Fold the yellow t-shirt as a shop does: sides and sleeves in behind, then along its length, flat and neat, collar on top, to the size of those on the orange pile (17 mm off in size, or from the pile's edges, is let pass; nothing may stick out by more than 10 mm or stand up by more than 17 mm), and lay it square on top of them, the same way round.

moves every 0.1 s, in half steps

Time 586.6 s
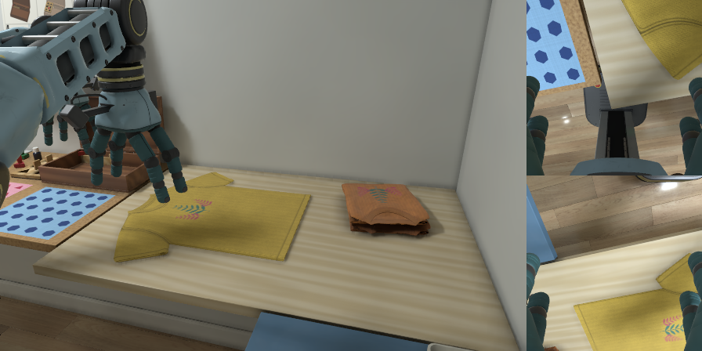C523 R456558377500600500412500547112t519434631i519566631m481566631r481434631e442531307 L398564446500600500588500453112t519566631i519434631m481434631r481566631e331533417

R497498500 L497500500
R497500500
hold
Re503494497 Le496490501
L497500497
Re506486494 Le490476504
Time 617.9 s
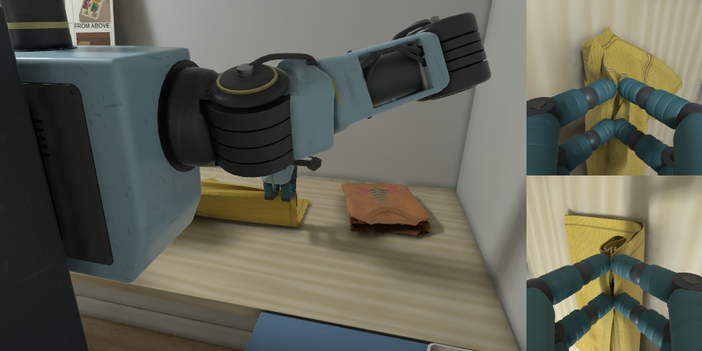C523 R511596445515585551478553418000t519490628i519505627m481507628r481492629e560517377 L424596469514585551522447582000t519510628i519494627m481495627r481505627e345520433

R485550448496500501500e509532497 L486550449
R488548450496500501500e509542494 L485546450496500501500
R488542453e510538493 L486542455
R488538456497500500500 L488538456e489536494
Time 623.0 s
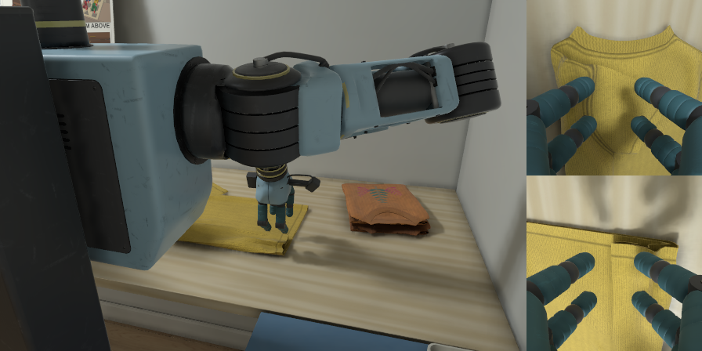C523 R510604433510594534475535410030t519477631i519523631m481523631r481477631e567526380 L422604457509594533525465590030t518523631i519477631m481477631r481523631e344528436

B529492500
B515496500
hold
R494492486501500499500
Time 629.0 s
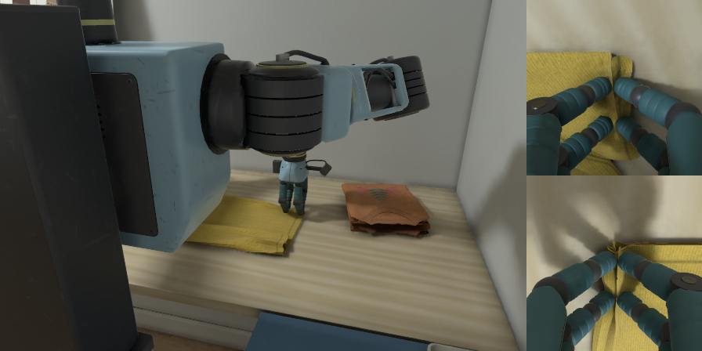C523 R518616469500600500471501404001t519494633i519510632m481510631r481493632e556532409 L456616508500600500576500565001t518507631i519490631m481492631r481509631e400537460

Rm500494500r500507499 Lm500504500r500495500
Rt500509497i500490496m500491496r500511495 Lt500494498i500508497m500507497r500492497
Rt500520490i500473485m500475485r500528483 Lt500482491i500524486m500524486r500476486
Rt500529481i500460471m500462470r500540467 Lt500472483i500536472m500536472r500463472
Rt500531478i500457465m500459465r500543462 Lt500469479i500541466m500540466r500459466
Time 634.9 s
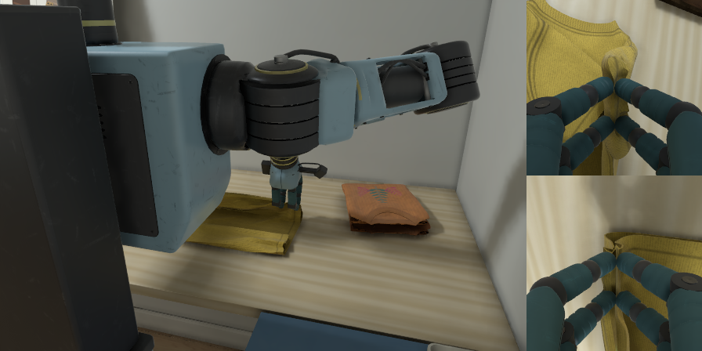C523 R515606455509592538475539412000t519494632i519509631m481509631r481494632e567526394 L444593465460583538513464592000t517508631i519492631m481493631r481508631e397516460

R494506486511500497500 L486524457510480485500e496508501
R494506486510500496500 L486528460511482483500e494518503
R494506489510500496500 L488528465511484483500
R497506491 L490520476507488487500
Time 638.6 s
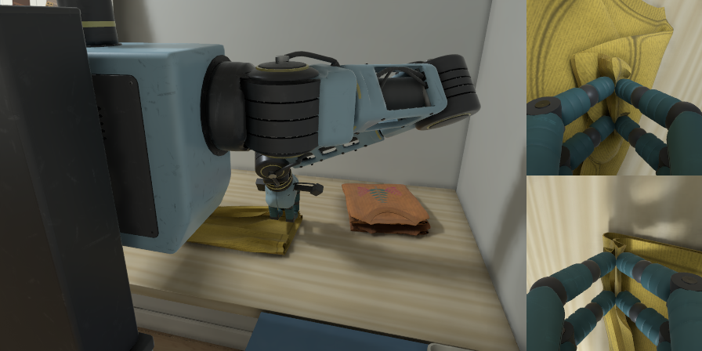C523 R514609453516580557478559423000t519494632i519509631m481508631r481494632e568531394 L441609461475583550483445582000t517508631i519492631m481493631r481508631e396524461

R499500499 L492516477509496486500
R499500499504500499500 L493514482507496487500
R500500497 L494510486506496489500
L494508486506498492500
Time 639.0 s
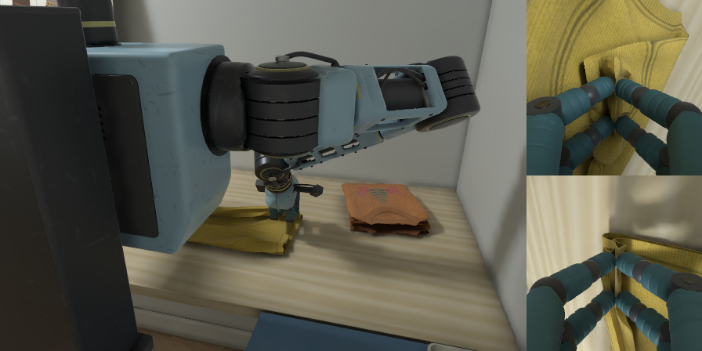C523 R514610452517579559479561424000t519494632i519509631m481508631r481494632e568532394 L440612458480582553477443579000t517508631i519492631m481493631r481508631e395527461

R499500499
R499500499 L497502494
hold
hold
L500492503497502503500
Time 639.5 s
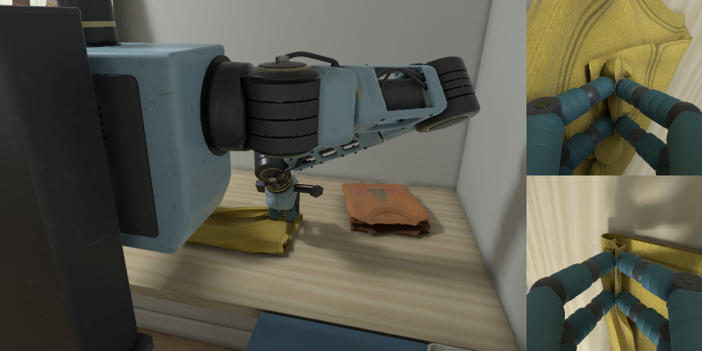C523 R514610452517579559479561424000t519494632i519509631m481508631r481494632e568532394 L440612458481582554477443579000t517508631i519492631m481493631r481508631e395527461

L501482507494502508500
L503474511493504513500
L506470514491506517500
L507468518490508518500
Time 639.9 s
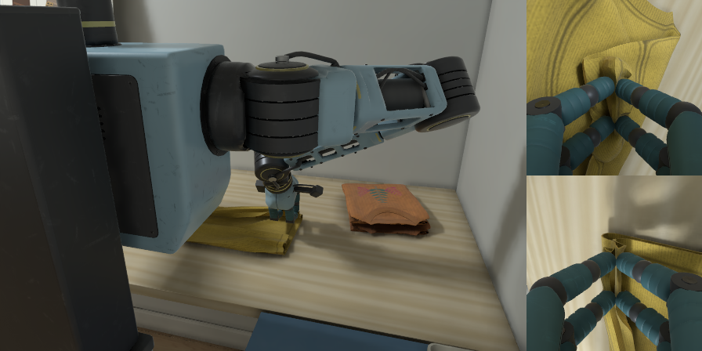C523 R514610452517579559479561424000t519494632i519509631m481508631r481494632e568532394 L441609459477583552482444581000t517508631i519492631m481493631r481508631e395525461

L507464521487508521500
L508462526486508522500
L510460530484510527500
L511462534484518527500
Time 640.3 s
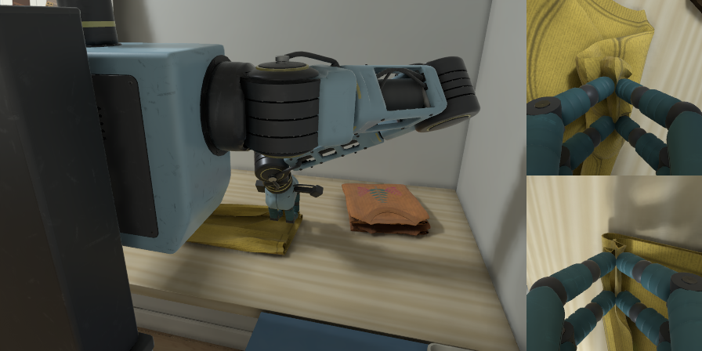C523 R514610452517579559479561424000t519494632i519509631m481508631r481494632e568532394 L442603464468583546494450586000t517508631i519492631m481493631r481508631e396521461

L512462538486524525500
L514462543484530524500
L514464545486534522500
L514470548486536522500
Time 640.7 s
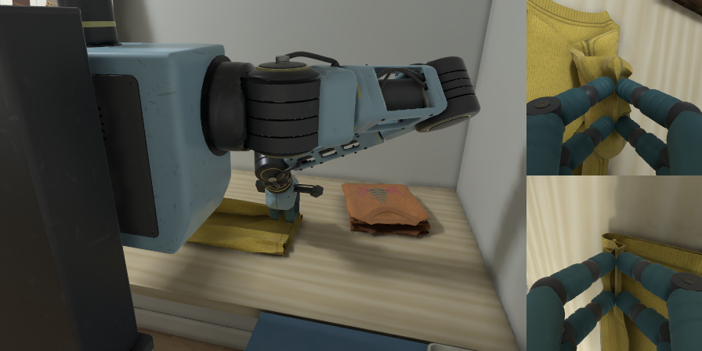C523 R514610452517579559479561424000t519494632i519509631m481508631r481494632e568532394 L444597470463582544512458590000t517508631i519492631m481493631r481508631e398517460

L514478548487536521500
L514488548487534515500
L511494545489534508500e496490499
L509500544489532503500e490490498
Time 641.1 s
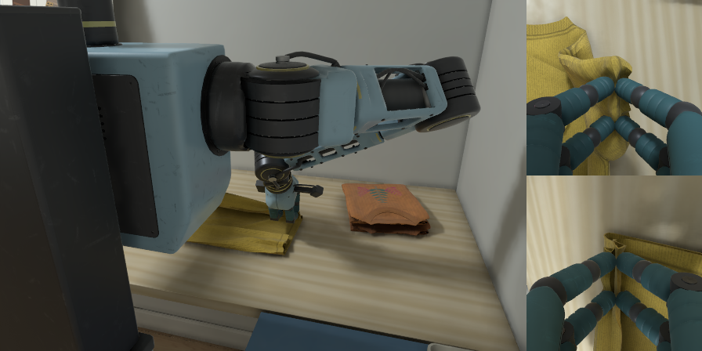C523 R514610452517579559479561424000t519494632i519509631m481508631r481494632e568532394 L447594478463582544535468588000t518508631i519492631m481493631r481508631e399515460

L508500540489530500500e486496500
L507502535492526500500e487504501
L507502533493522499500e490504501
L505504528494518500500
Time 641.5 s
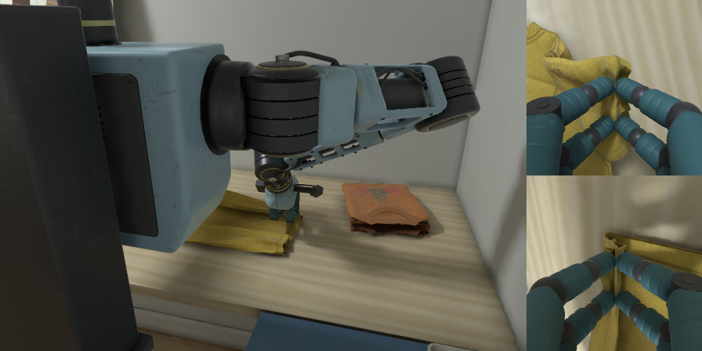C523 R514610452517579559479561424000t519494632i519509631m481508631r481494632e568532394 L449594485470584545550474583000t518508631i519492631m481493631r481508631e397514460

L504506524494516500500
L503504514
hold
hold
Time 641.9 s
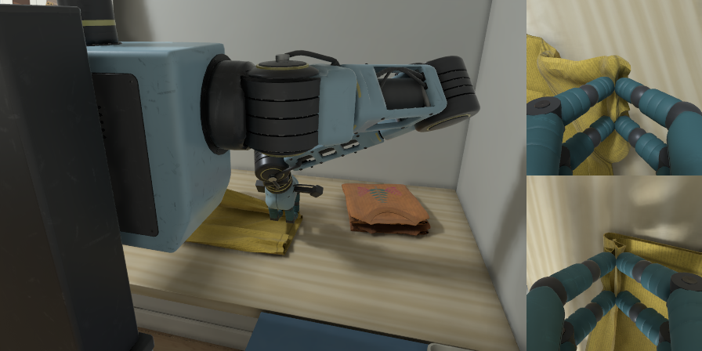C523 R514610453517579559479561424000t519494632i519509631m481508631r481494632e568532394 L450595490473586544557477579000t518508631i519492631m481493631r481508631e396515460

hold
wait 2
L499498493500498500500
L496498487503494500500
L496500482503492500500
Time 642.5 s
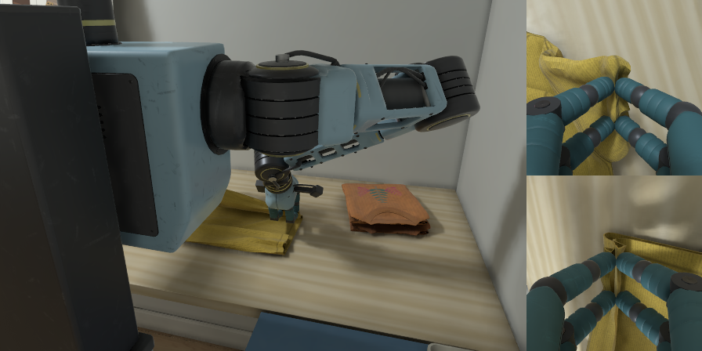C523 R514610453517579559479561424000t519494632i519509631m481508631r481494632e568532394 L450595488473585545555476580000t518508631i519492631m481493631r481508631e396515460

L493500479506490500500
L493500476506488500500
L492500474506486500500
L492498474507484501500
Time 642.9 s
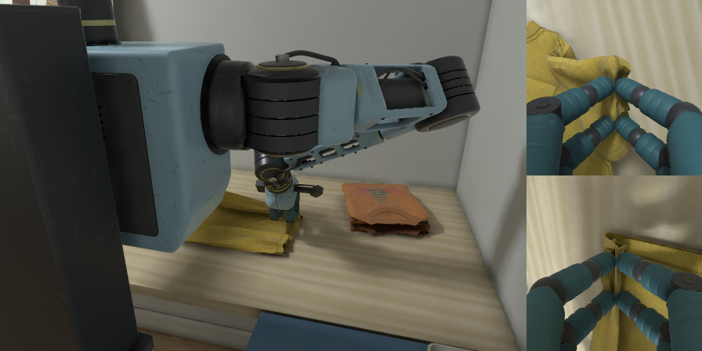C523 R514610452517579559479561424000t519494632i519509631m481508631r481494632e568532394 L449595485469584545549473583000t518508631i519492631m481493631r481508631e397515460

L492500472507482501500
L492500469508480500500
L492504466510480496500
L490510465511478494500
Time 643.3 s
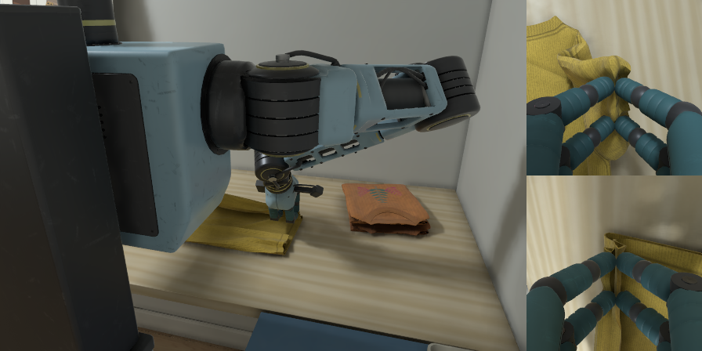C523 R514610452517579559479561424000t519494632i519509631m481508631r481494632e568532394 L448595480465582546539468586000t518508631i519492631m481493631r481508631e399515460

L488516465513478493500
L488522465513476493500
L488524465513476493500
L488526465513476490500
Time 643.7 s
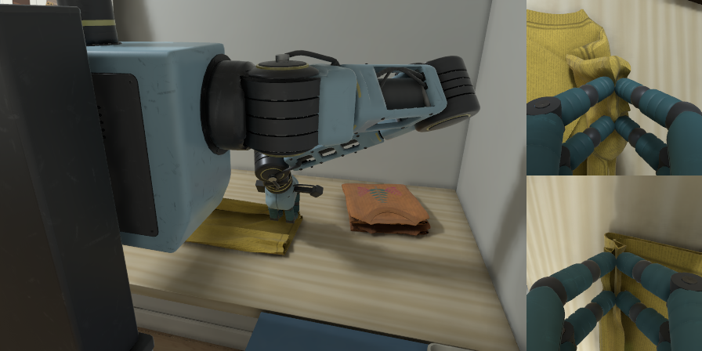C523 R514610452517579559479561424000t519494632i519509631m481508631r481494632e568532394 L446599474462580547525460588000t518508631i519492631m481493631r481508631e401517460

L488526465513478487500
L489526466514480486500
L488526467513482487500
L489526469513486487500
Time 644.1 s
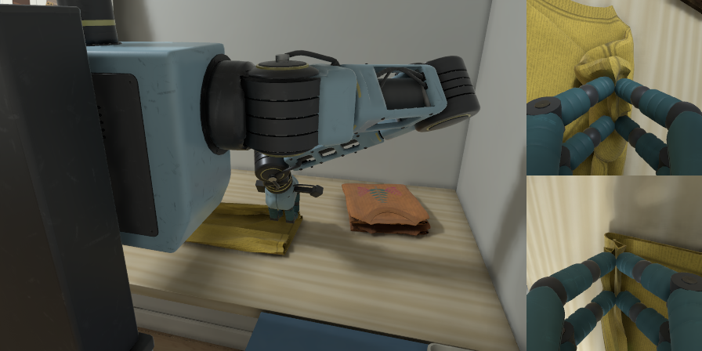C523 R514610452517579559479561424000t519494632i519509631m481508631r481494632e568532394 L444604468462579549512451587000t517508631i519492631m481493631r481508631e402521460

L490524470510488487500
L490522473510490487500
L490520476509490489500
L490518479510492490500
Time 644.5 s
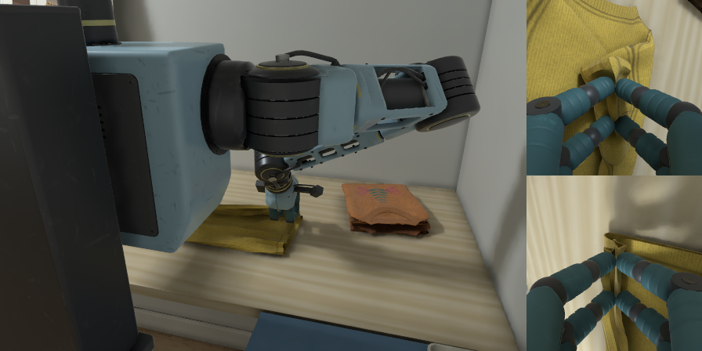C523 R514610452517579559479561424000t519494632i519509631m481508631r481494632e568532394 L442608464465578551503446584000t517508631i519492631m481493631r481508631e402524461

L493516479509492492500
L495514483507494493500e510508499
L495512483506494494500
hold
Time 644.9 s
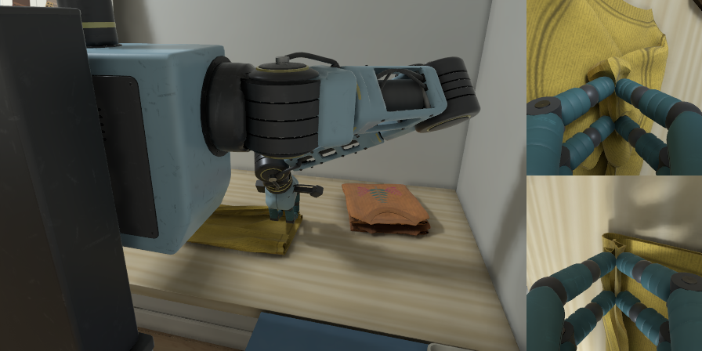C523 R514610452517579559479561424000t519494632i519509631m481508631r481494632e568532394 L441610461466577553498443582000t517508631i519492631m481493631r481508631e403526461

L497502494503498497500
hold
hold
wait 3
R497498497 L497500494
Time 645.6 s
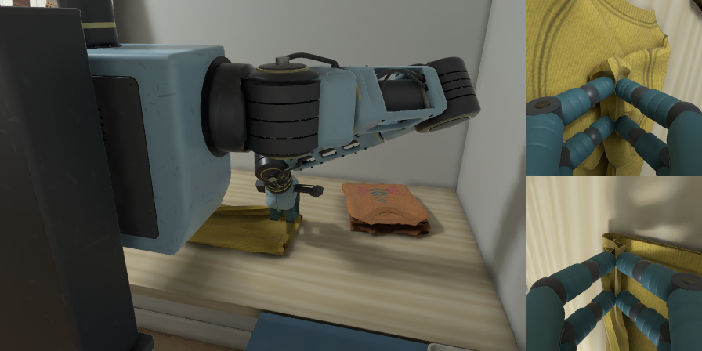C523 R514610452517579559479561424000t519494632i519509631m481508631r481494632e568532394 L441610461466577554497442581000t517508631i519492631m481493631r481508631e403526461

R497498494 L499500490
R496500493 L499498487
R499502493 L499498487
R497502494 L497498489
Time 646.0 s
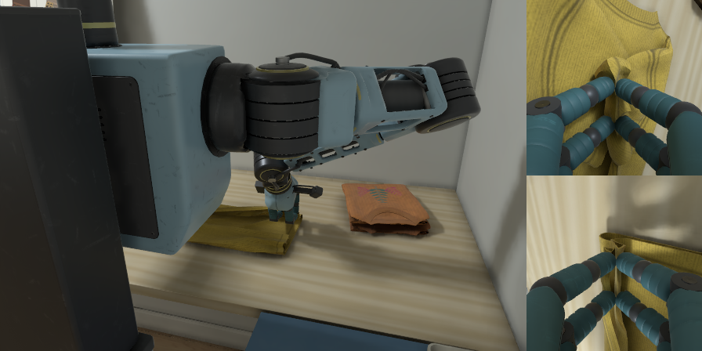C523 R514610452517579559479561424000t519494632i519509631m481508631r481494632e568532393 L441610459466577554497442581000t517508631i519492631m481493631r481508631e404526461

R499500496t500531478i500458467m500460466r500542463 Lt502470480m500539467r500460467
Rt500522485i500467478m500469477r500532475 Lt502478486i500530478m500530478r500469478
Rt500503495i500490494m500491493r500509492 Lt501496496i500509494m500508494r500491494
Rt500489499i500508500m500508499r500490498 Lt501510500i500491500m500490500r500509500
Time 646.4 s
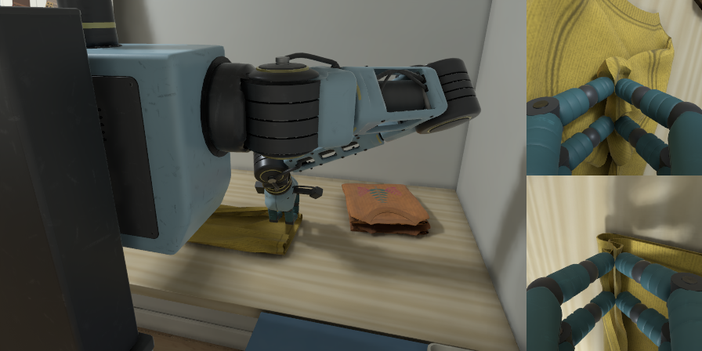C523 R513610451517579559479561424000t519493631i519509630m481509631r481493631e568533393 L441610459466577554497442581000t517508630i519492631m481493630r481508631e404526460

Rt500487500i500511501m500511501r500487500 Lt501512500i500488500m500487500r500512500
Rt500488501i500513502m500513502r500485501 Lt501512501i500486501m500486501r500513501
Rt500495501i500507501m500507501r500492501 Lt500505501i500493501m500493501r500507501
Ri500502500m500502500r500498500 Lr500502500
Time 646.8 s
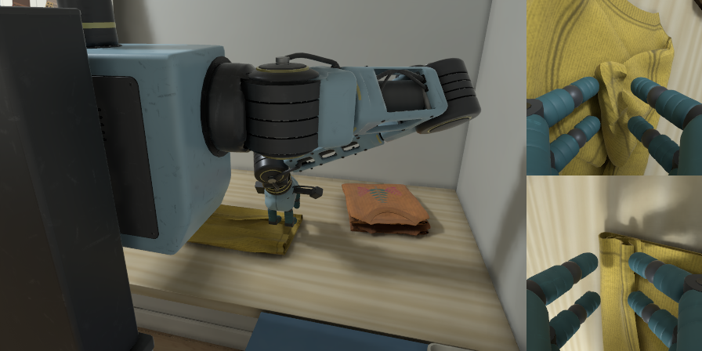C523 R514610451517579559479561424023t519480631i519519631m481520631r481480631e568533393 L441610459466577554497442581024t518520631i519480631m481480631r481520631e404526460

Rt500501500 Lt500499500m500501500
R497498497 L500498497i500501500m500501500r500499500
R497498494 L499496496
L500496494
R497500491 L499496493
R497498489 L500496492
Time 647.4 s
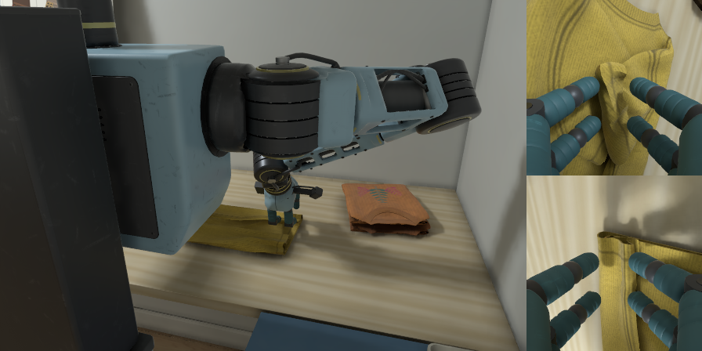C523 R513610451517579559479561424022t519481631i519519631m481520631r481480631e568533393 L441610458466577554497442581023t519519631i519481631m481481631r481519631e404526460

R494498486 L500496489
R495496483 L502496487
R493496482 L502494484
R493494479 L502492482
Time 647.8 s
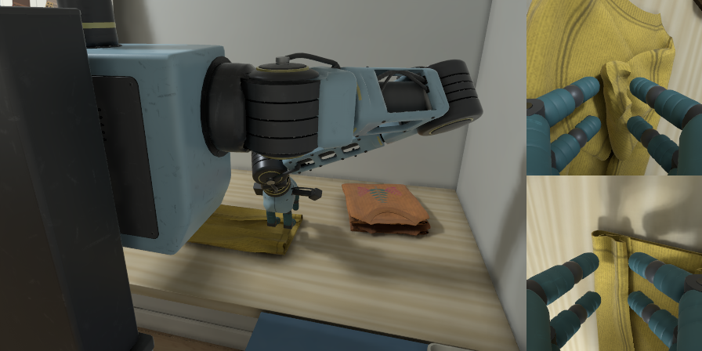C523 R513610449517579559479561424022t519481631i519519631m481520631r481480631e568533392 L442609457466577554496442581023t519519631i519481631m481481631r481519631e405526460

R492492477 L500490480
R492490477 L500488480
R493488482 L500488483
R496490487 L500490489
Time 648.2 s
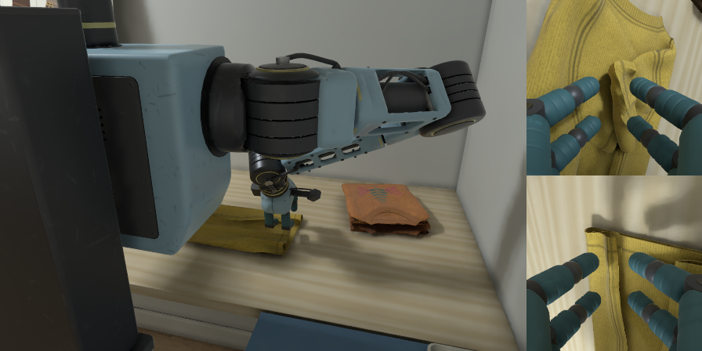C523 R512608445516579559479561424022t519481631i519519631m481520631r481480631e569533392 L442607453467577554497442581023t519519631i519481631m481481631r481519631e406526460

hold
hold
hold
L500496500496498496500t500506500i500494500m500494500r500506500
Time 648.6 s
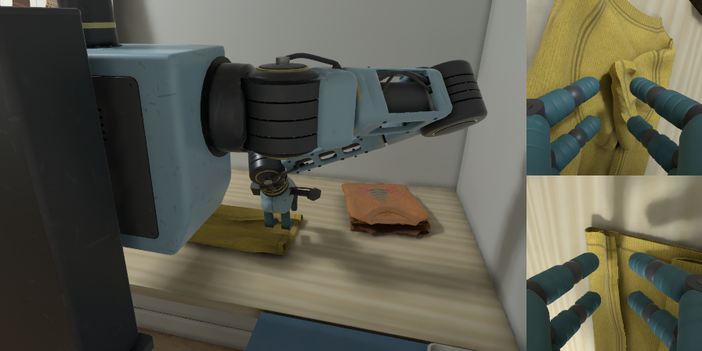C523 R512607444517579559479561424022t519481631i519519631m481520631r481480631e569533391 L442607453466577554497442581023t519520631i519481631m481481631r481519631e406526460

L500494503492498491500t500514500i500486500m500486500r500514500
L500490506490496487500
L500490506487496484500
L500488508486494483500
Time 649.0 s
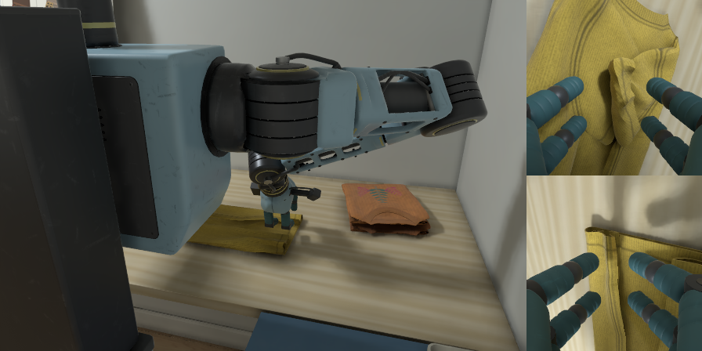C523 R512607444517579559479561424022t519481631i519519631m481520631r481480631e569533391 L443605453471583548490448585049t519533631i519468631m481468631r481532631e401525461

L500490511483494480500
L501488513480494477500
L500490514478492474500
L500492514475490471500
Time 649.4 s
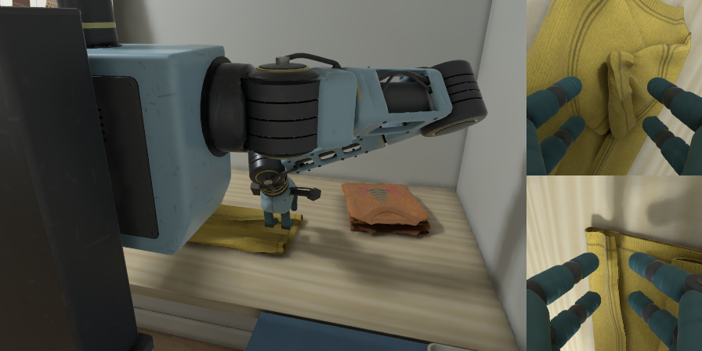C523 R512608444517579559479561424022t519481631i519519631m481520631r481480631e569533391 L443604455479590538482458589050t519533631i519467631m481467631r481533631e390523461

L500494517471490470500
L501496518468490473500
L501498521466492477500e438504485
L501502524465492481500
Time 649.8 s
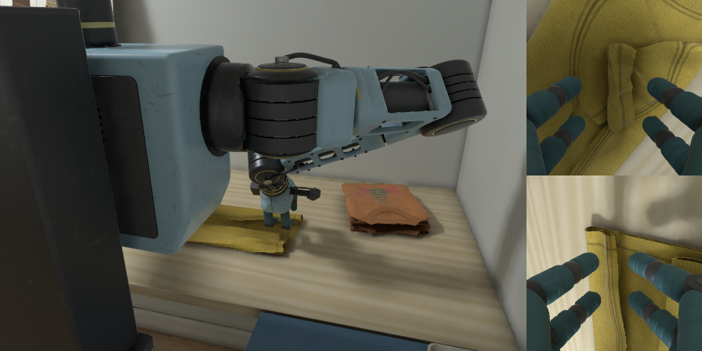C523 R511607444517579559479561424022t519481631i519519631m481519631r481480631e569533391 L444604458493598519472479594050t519533631i519467631m481467631r481533631e377524459

L501504524465494484500
L503506520468494487500
L501508516472496488500
L501510510476496490500
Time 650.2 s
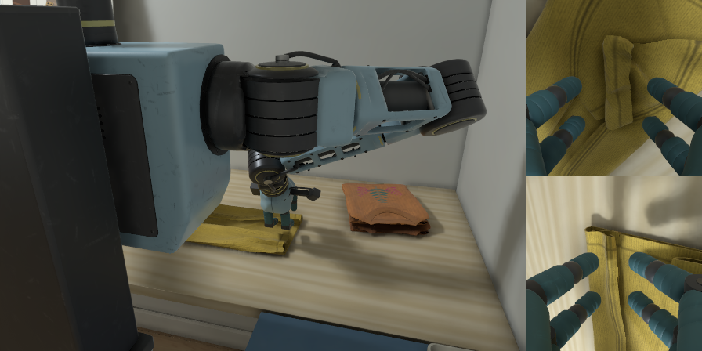C523 R511608444517579559479561424022t519481631i519519631m481520631r481480631e569533391 L445605461500600499467501595050t519533631i519467631m481467631r481533631e372526457

L500514506480498491500
L499524501483498494500
L497534500489498497500
L500528497
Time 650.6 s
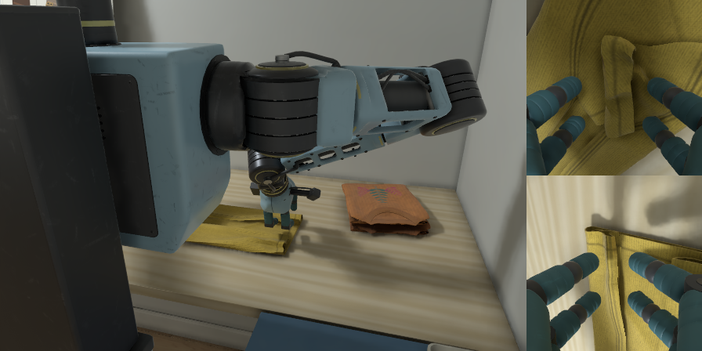C523 R511607444517579559479561424022t519481631i519519631m481520631r481480631e569533391 L445609462504599487466513593050t519533631i519467631m481467631r481533631e371530457

L501516493499500499500
L504504487
L504500482
L506498477
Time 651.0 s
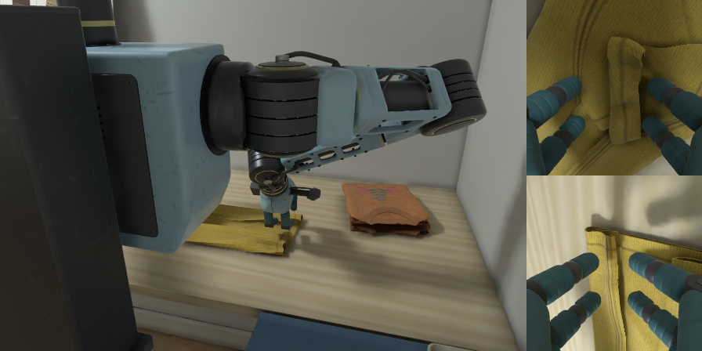C523 R511607444517579559479561424022t519481631i519519631m481520631r481480631e569533391 L445611460505599487466514593050t519533631i519467631m481467631r481533631e371531457

L507498476
L509500475
L509500475
L507500473
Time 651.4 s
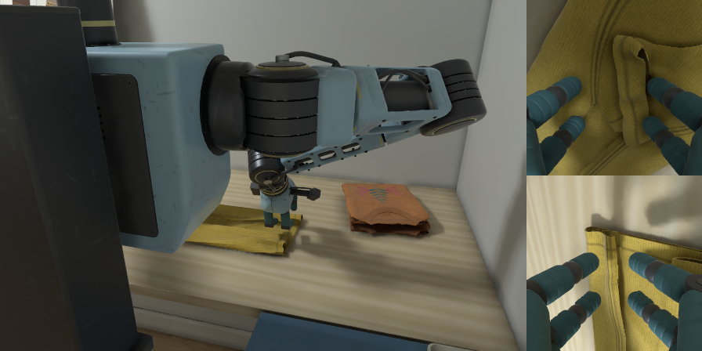C523 R511607444517579559479561424022t519481631i519519631m481520631r481480631e569533391 L447611456505599487466514593050t519533631i519467631m481467631r481533631e372531457

L507500473
L509500475
L509500475
L509500475
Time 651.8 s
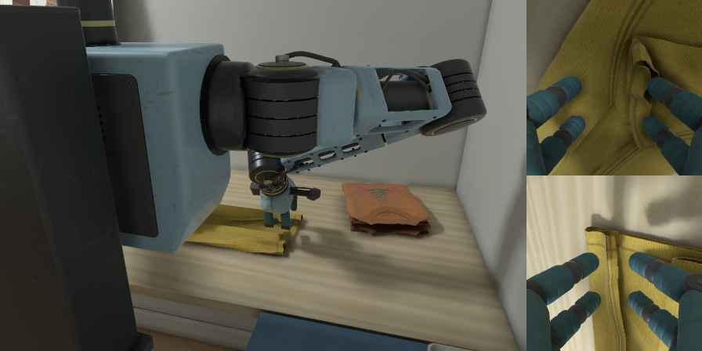C523 R511607444517579559479561424022t519481631i519519631m481520631r481480631e569533391 L448611452505599487466514593050t519533631i519467631m481467631r481533631e373531458

L509500475
L509500475
L507498476
L506494477
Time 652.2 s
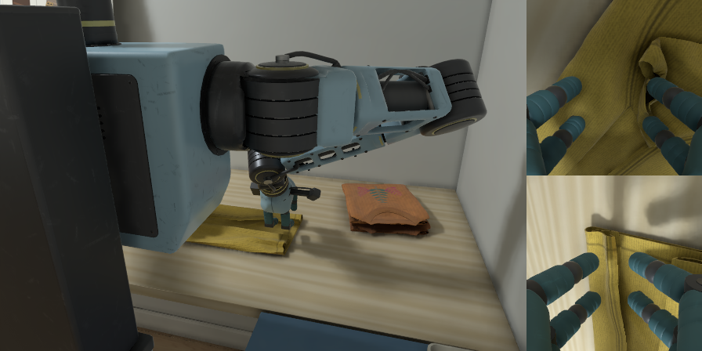C523 R511607444517579559479561424022t519481631i519519631m481520631r481480631e569533391 L450611448505599487466514593050t519533631i519467631m481467631r481533631e375532458

L506490477
L506482480e511488503
L506478483
L504474487
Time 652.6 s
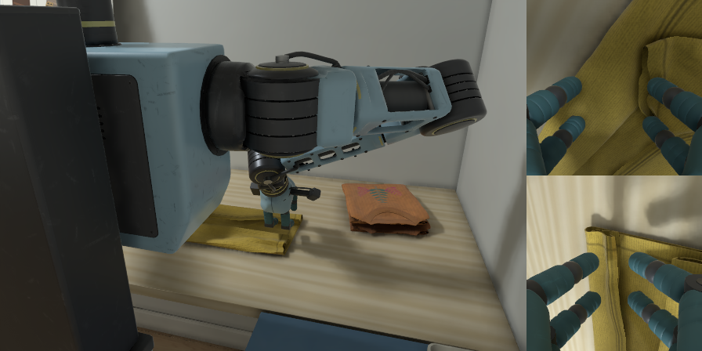C523 R511608444517579559479561424022t519481631i519519631m481520631r481480631e569533391 L451608445505599487466514593050t519533631i519467631m481467631r481533631e376530459

L502474490
L500480494
hold
hold
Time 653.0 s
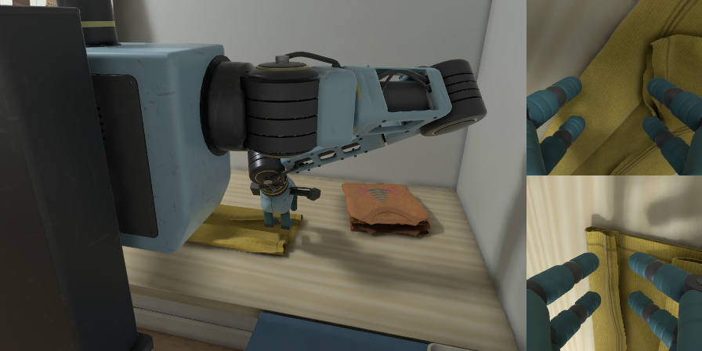C523 R511607444517579559479561424022t519481631i519519631m481520631r481480631e569533391 L451605444505599487466514593050t519533631i519467631m481467631r481533631e376529459

hold
R499498499 L499498499
R499490499e500486503 L499490499e501490501
R499474499e497474503 L499474499e501474501
R499456499e499454501 L499456499e501456501
R499440499e500444500 L499442499e500446500
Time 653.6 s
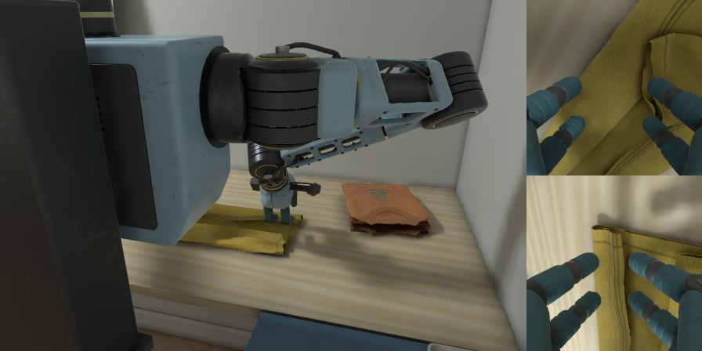C523 R511604444517579559479561424022t519481631i519519631m481520631r481480631e569529391 L451601444505599487466514593050t519533631i519467631m481467631r481533631e376525459

R497432497e501438499 L500432497e500440500
R499434499e501440499 L500434497e500440500
R499442499e501446499 L499442499e500446500
R500450497e500448500 L499450499e501450501
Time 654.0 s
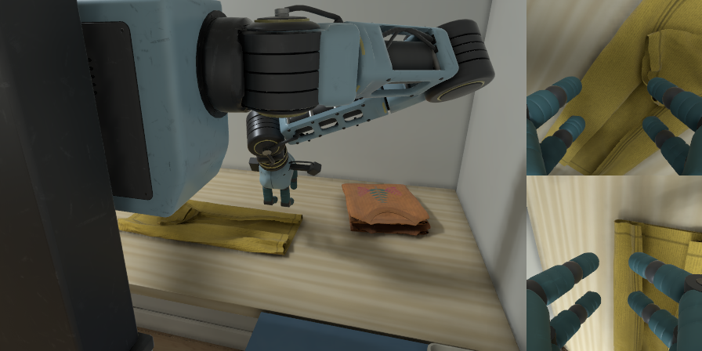C523 R511593444517579559479561424022t519481631i519519631m481519631r481480631e569519391 L451590444505599487466514593050t519533631i519467631m481467631r481533631e376515458

R500460497e499452504 L499460499e503452503
R500474497e499466504 L499474499e503468503
R499488499
hold
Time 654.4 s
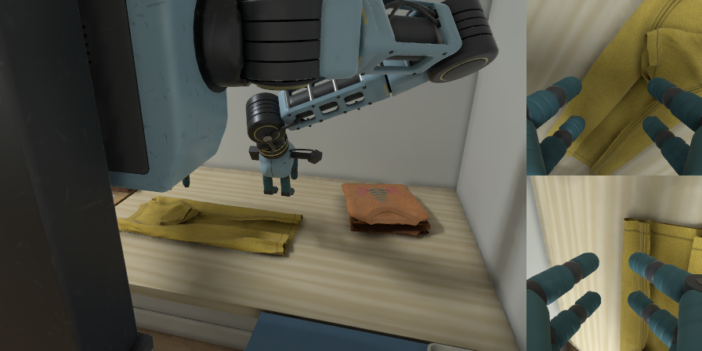C523 R511588444517579559479561424022t519481631i519519631m481519631r481480631e569512392 L451585444505599487466514593050t519533631i519467631m481467631r481533631e376508459

hold
R501498501499496499500t500499500i500501500m500501500r500499500 L506500497500498500500t500491500i500510500m500509500r500490500
R503498503497492500500 L511502494500494500500t500488500i500512500m500512500r500488500
R506498506494488500500 L516504490501492501500t500489500i500511500m500512500r500489500
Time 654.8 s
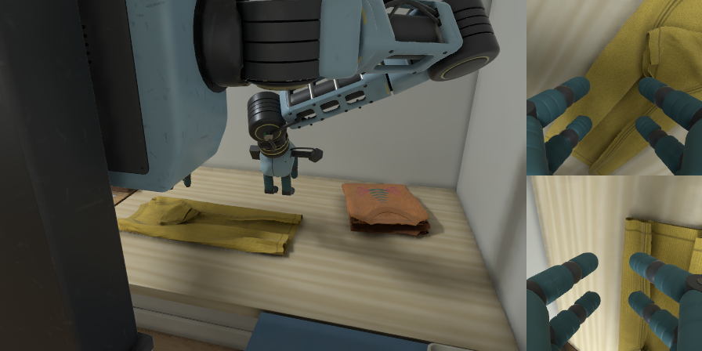C523 R512587445516579559481561423023t519480631i519520631m481520631r481480631e569512391 L452585444505599487465514593037t519526631i519473631m481473631r481526631e377509459

R507498507493486499500 L518504490501490501500t500492498i500513497m500513497r500488497
R507500507492484497500 L520506489501490501500t500497500i500503500m500503500r500497500
R507500507489482497500 L520506489500490500500t500492498i500513496m500513496r500487496
R508500509489482497500 L521506487501488499500t500502501i500499501m500498501r500501501
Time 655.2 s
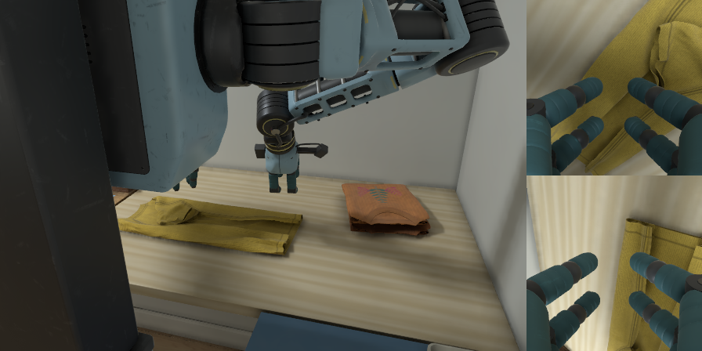C523 R513588446511583555490556418024t519480631i519520631m481520631r481480631e570510389 L456587442505599488459513590015t519516630i519486629m481486629r481514629e381509460

R507500510489480497500 L524506488503488500500t500502501i500497501r500503501
R507500510489478497500e510496485 L527508488503486500500
R508502511487476498500e506496483 L530510488501484501500i500496501
R508502511486474497500e507490487 L533510485501482501500
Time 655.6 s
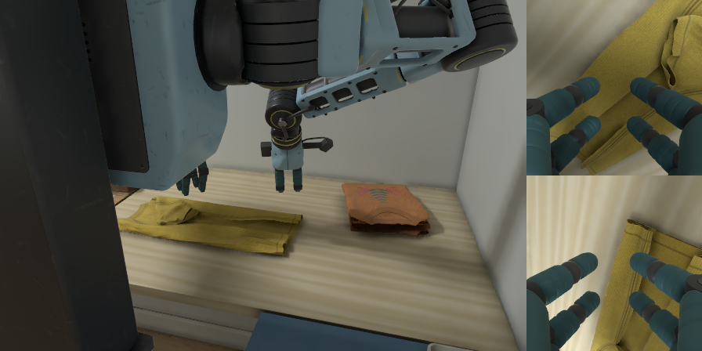C523 R514588448505587550502550413024t519480631i519520631m481520631r481480631e571508386 L461588440505599490451512586023t519520631i519481631m481481631r481519631e386510461

R508504514486472497500e501490496 L534512483503482500500
R508504514483470497500e500490500 L537512483503480500500
R508506514482468496500e500498500 L538514485503480500500
R508506514480466494500 L541514482504478501500
